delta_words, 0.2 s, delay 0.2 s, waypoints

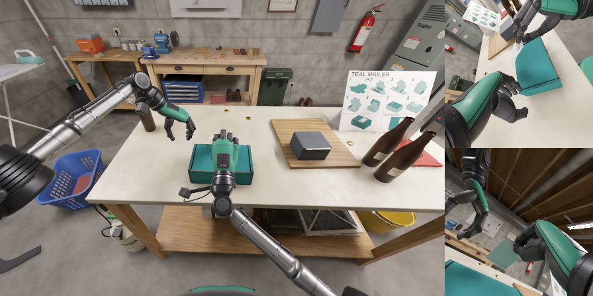R -6 353 416, 3 32 95, 1 -95 32, 0, tips 16 44 123, 21 54 125, 5 54 125, -12 48 120, -27 50 109. L -156 388 473, -9 100 -2, -97 -9 -23, 40, tips 15 -20 124, 21 -74 125, 4 -74 126, -12 -75 122, -28 -77 109. Base. Head 0 42. Camera 1438, 0 68 73, 100 0 0

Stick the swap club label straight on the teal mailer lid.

R down 14 near 1 tipnear 1 ccw 1t503526486i499479490m500490495r500500500l500501500 L right 1 tipaway 0t500500500i500500500m500500500r500500500l501500500 B500500499 E500500
